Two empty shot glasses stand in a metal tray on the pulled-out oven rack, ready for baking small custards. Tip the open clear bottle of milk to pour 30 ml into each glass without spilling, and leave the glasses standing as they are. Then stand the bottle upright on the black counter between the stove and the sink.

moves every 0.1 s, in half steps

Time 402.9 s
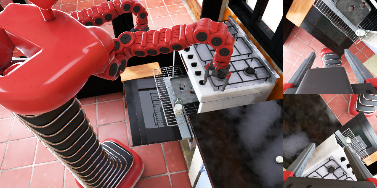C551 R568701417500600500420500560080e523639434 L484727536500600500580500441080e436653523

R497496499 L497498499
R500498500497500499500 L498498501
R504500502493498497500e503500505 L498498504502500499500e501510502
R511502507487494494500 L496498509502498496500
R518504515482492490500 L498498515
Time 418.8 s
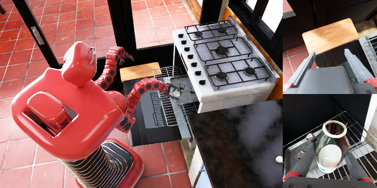C551 R545825506576564507472542414066e455803479 L444823609521587545598484485080e415783535

R495498585546490503500
R496502586544490504500
R497504588544490507500
R498506590544490507500
R499508592546488507500
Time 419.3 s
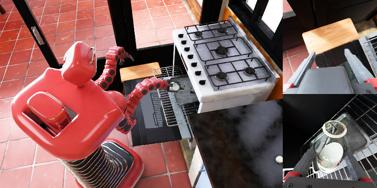C551 R545826525573561530475565429066e456802478 L444823609521587545598484485080e415782535

R500512593545488506500
R503516594544488507500
R505518595542488508500
R508520591538486510500
R508522586537486511500
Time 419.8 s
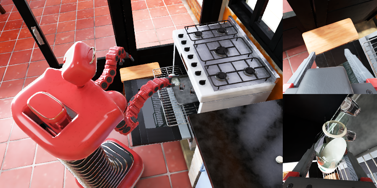C551 R547831549566550556476585453066e464806477 L444823609521587545598484485080e415783535

R510522578533486508500
R511520573530488508500
R512522563525488506500
R510522555520490507500
R511520542515490505500
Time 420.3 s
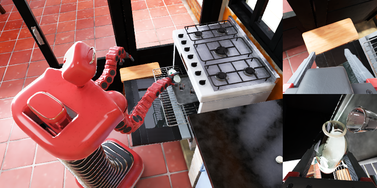C551 R550836565559540570475592469066e478809477 L444823609521587545598484485080e415783535

R510516536510492505500
R509512527509494504500
R506508522507496503500
R505502513505498501500
R505498509504498502500
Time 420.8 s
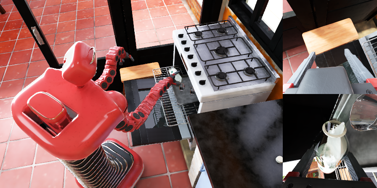C551 R552839571556538574474592473066e487808478 L444823609521587545598484485080e415783535

hold
R498500501
hold
hold
hold
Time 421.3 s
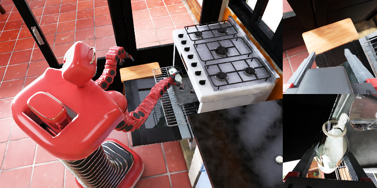C551 R552840572555538574473592473066e488808478 L444823609521587545598484485080e415782535

hold
hold
hold
R500492496
hold
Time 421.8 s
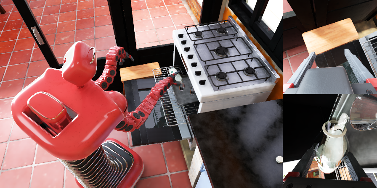C551 R552840571555538574473592473066e488808478 L444823609521587545598484485080e415782535

hold
hold
hold
hold
hold
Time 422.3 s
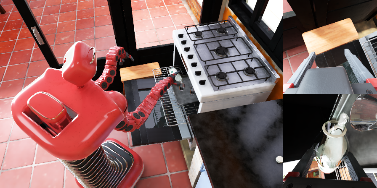C551 R552840571555538574473592473066e488808478 L444823609521587545598484485080e415782535

hold
hold
hold
hold
hold
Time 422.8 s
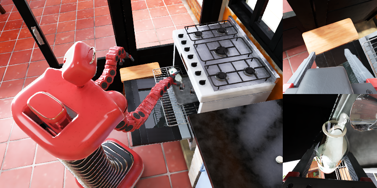C551 R552840571555538574473592473066e488808478 L444823609521587545598484485080e415782535

R499496498
hold
hold
hold
hold
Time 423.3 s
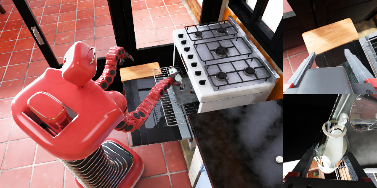C551 R552840571555538574473592473066e488808478 L444823609521587545598484485080e415782535

hold
hold
hold
hold
hold
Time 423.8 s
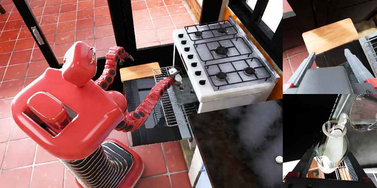C551 R552840571555538574473592473066e488808478 L444823609521587545598484485080e415782535

hold
R499494498504500500500
R501492497507500500500
R500492496508500502500
R501492495509500504500
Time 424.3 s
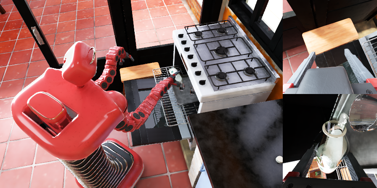C551 R552840571555536575472593476066e488809477 L444823609521587545598484485080e415782535

R501492497509500504500
R501492497508500502500
R499492498505500501500
R499494498505500501500
hold
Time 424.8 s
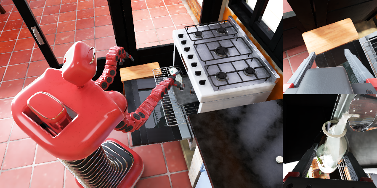C551 R552839571554533577471594481066e488809476 L444823609521587545598484485080e415782535

hold
hold
R498494497
R498494497503500501500
hold
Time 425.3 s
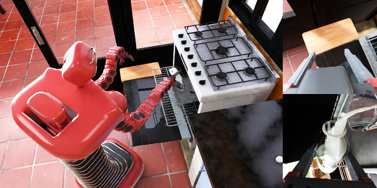C551 R552839571554533577470594482066e488809476 L444823609521587545598484485080e415782535

hold
R501494497
hold
R499492498503500501500
hold
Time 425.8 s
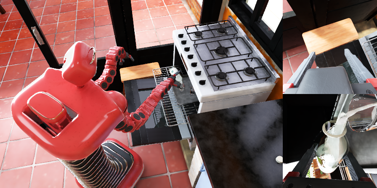C551 R552839571554532578470594482066e489810476 L444823609521587545598484485080e415782535

hold
hold
hold
hold
hold
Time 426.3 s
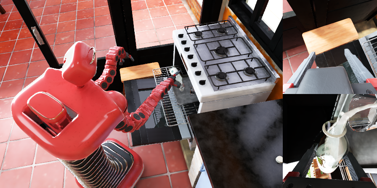C551 R552839571554532578470594483066e489810476 L444823609521587545598484485080e415782535

hold
hold
hold
hold
hold
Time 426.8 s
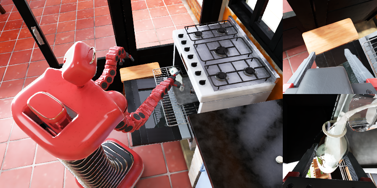C551 R552839571554532578470594483066e489810476 L444823609521587545598484485080e415782535

hold
hold
hold
hold
hold
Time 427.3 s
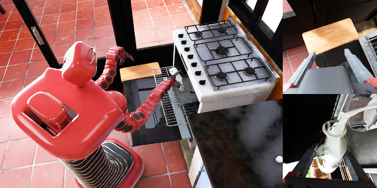C551 R552839571554532578470594483066e489810476 L444823609521587545598484485080e415782535

hold
hold
hold
hold
hold
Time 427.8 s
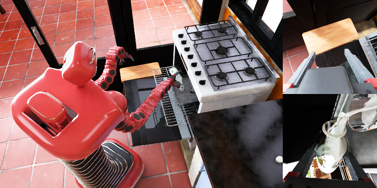C551 R552839571554532578470594483066e489810476 L444823609521587545598484485080e415782535

hold
hold
hold
R500500496491500496500
R500502496483500494500
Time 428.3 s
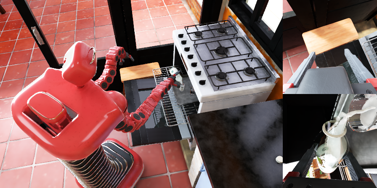C551 R552839571554533577470594481066e489809476 L444823609521587545598484485080e415782535

hold
hold
hold
R499496498500500500500
hold
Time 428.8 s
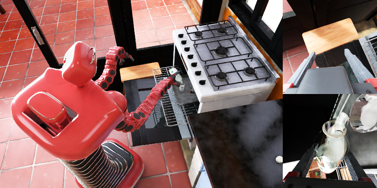C551 R552839571555537575472593475066e488808477 L444823609521587545598484485080e415782535

hold
hold
hold
hold
hold
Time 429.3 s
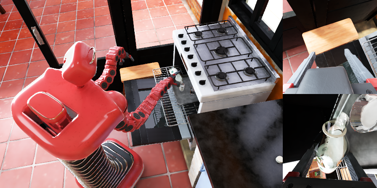C551 R552839571555537575472593475066e488808478 L444823609521587545598484485080e415782535

hold
hold
hold
hold
hold
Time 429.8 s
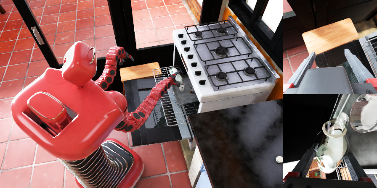C551 R552839571555537575472593475066e488808478 L444823609521587545598484485080e415782535

hold
hold
hold
hold
hold
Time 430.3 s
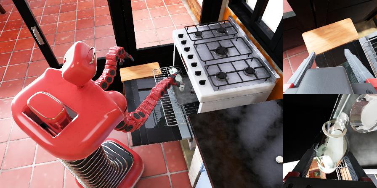C551 R552839571555537575472593475066e488808478 L444823609521587545598484485080e415782535

hold
hold
hold
hold
R502494496499500498500
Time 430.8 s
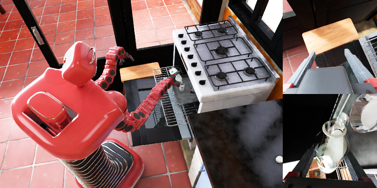C551 R552839571555537575472593475066e488808478 L444823609521587545598484485080e415782535

R508492493496502498500
R518488491492504498500
R528484488487508498500
R539480484486510499500
R549474480486514499500
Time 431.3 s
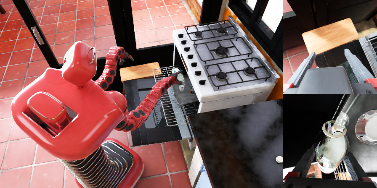C551 R557838569558542570473591469066e490805479 L444823609521587545598484485080e415782535

R556476476489516502500
R554480477495516503500
R555484474500516504500
R555486474505516504500
R552494471508514505500
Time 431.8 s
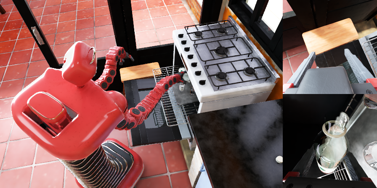C551 R570834564566546560467589469066e497799482 L444823609521587545598484485080e415783535

R546500475512512504500
R538504477515512505500
R529502483514510503500
R520500486511506503500
R514496489508504502500
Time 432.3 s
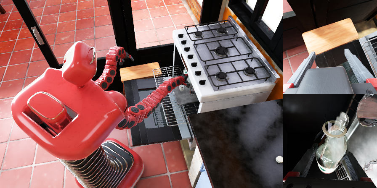C551 R579836560569543558462590479066e501799481 L444823609521587545598484485080e415783535

R506496494
R502494496504502500500
L499498498
hold
hold
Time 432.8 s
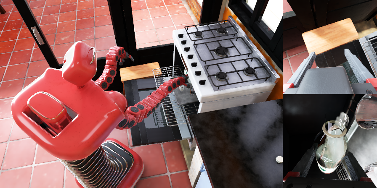C551 R580836560570542559461590483066e501800481 L444823609521587545598484485080e415783535

hold
hold
hold
hold
hold
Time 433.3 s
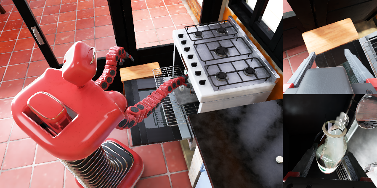C551 R580836560570541559461590483066e501800481 L444823609521587545598484485080e415783535

hold
hold
hold
hold
hold
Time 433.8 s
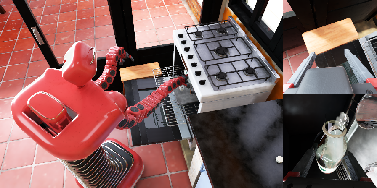C551 R580836560570541559461590483066e501800481 L444823609521587545598484485080e415783535

hold
R499494498503500501500
R500494500507500500500
R500494500510500501500
R500496500510498501500
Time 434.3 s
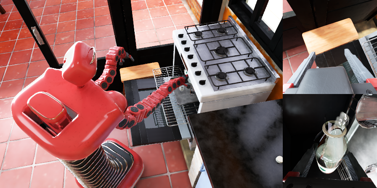C551 R580836560569539560460591486066e501800481 L444823609521587545598484485080e415783535

R499496498507500500500
R501496497507500500500
R499494498507500500500
hold
hold
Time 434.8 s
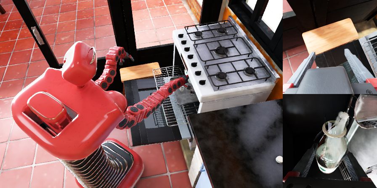C551 R581836560569537562460591490066e501801480 L444823609521587545598484485080e415783535

R496494498503500501500
hold
hold
R498494497502500499500
hold
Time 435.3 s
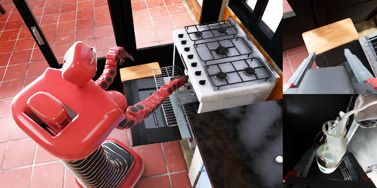C551 R580836560569536562460591491066e501802480 L444823609521587545598484485080e415783535

hold
R499494498503500501500
hold
R498492497
R498494497
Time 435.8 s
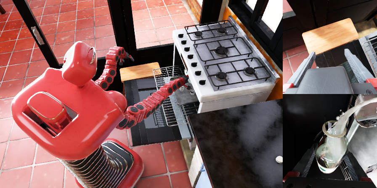C551 R580836560569536563460591492066e501802479 L444823609521587545598484485080e415783535

hold
hold
hold
hold
hold
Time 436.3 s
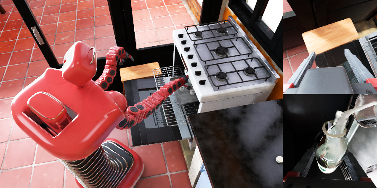C551 R581836560569536563460591492066e501802479 L444823609521587545598484485080e415783535

R498494497
hold
hold
hold
hold
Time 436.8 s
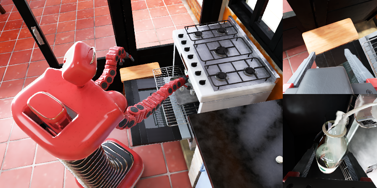C551 R580836560569536563460591492066e501802479 L444823609521587545598484485080e415783535

hold
hold
hold
hold
hold
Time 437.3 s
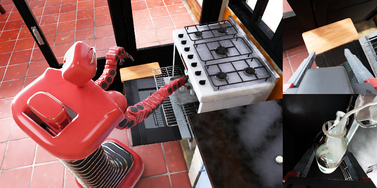C551 R580836560569536563460591492066e501802479 L444823609521587545598484485080e415783535

hold
hold
hold
hold
hold
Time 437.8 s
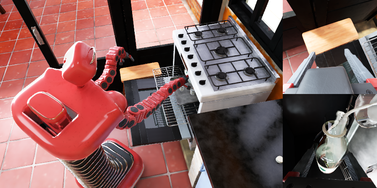C551 R580836560569536563460591492066e501802479 L444823609521587545598484485080e415783535

hold
hold
R498494497492500498500
R498494497483500499500
R498494497485500498500
